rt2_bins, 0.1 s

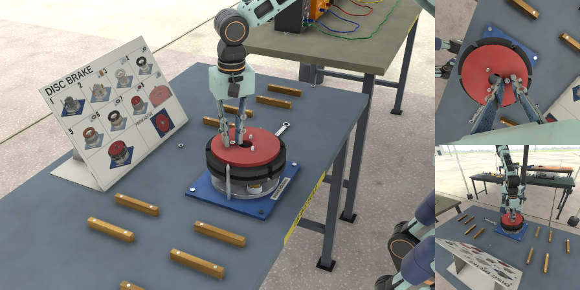R 556 263 139, 0 0 -100, 71 71 0, 21. Base. Camera 102 1173 758, 40 -74 -53, -89 -46 -3

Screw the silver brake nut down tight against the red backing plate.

0 128 128 128 128 128 128 255 128 128 128
